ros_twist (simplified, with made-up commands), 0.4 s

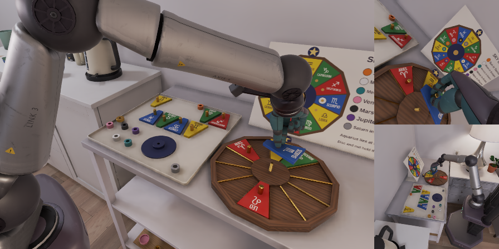R 615 -248 105, 0 -12 -99, 95 30 -3, 4, tips 15 36 124, 24 55 125, 6 56 125, -10 41 60, -22 40 54. Base. Camera 133 -420 462, 56 62 -55, 73 -69 -3

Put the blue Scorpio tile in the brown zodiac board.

twist: {linear: {x: -0.021, y: -0.151, z: -0.078}, angular: {x: -0.03, y: -0.01, z: 0.35}}
gripper: {position: 0.000}
thumb: {thumb_x: 0.000, thumb_y: 0.000, thumb_z: 0.000}
index: {index_x: 0.000, index_y: 0.000, index_z: 0.000}
middle: {middle_x: 0.000, middle_y: 0.000, middle_z: 0.000}
ring: {ring_x: 0.000, ring_y: 0.000, ring_z: 0.000}
little: {little_x: 0.000, little_y: 0.000, little_z: 0.000}
cmd_vel: {linear: {x: 0.000, y: 0.000}, angular: {z: 0.000}}
